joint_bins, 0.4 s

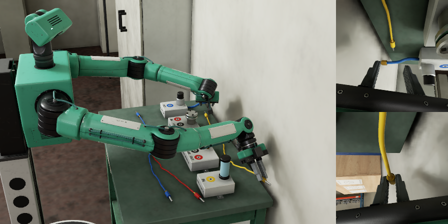R joints 80 25 -88 47 -138 87 -81, 830 -421 96, 20 -65 -73, 95 30 0, 14. L joints 81 7 -88 49 -137 101 -70, 805 176 123, 23 64 -73, -94 34 0, 48. Torso joints 666. Base. Camera 150 -1611 1103, 21 85 -48, 97 -25 0

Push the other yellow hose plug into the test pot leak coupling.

128 128 128 128 128 128 128 1 126 133 126 133 127 124 126 110 128 128 128 128
